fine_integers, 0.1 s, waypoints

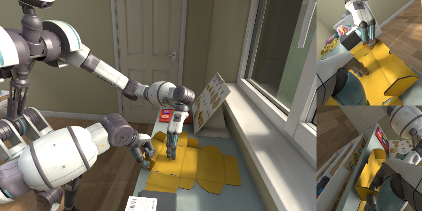R 671 -102 836, 42 0 -91, 1 100 0, 0, tips 24 47 132, 28 65 134, 9 56 79. L 733 66 819, 2 -2 -100, 0 100 -2, 119, tips 21 13 152, 29 -124 155, 5 -133 153. Base. Camera 858 -682 1346, -24 89 -39, 96 27 1
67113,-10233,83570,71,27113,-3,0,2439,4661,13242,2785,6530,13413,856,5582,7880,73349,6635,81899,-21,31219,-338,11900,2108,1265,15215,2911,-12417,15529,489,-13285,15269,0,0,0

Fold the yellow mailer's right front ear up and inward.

68610,-10309,83361,65,28858,-50,0,2643,6057,12543,3090,5332,12715,856,5586,7870,73213,6799,79768,155,31357,-256,10587,2108,-35,15514,2911,-12017,15629,589,-12685,15469,33,22,6
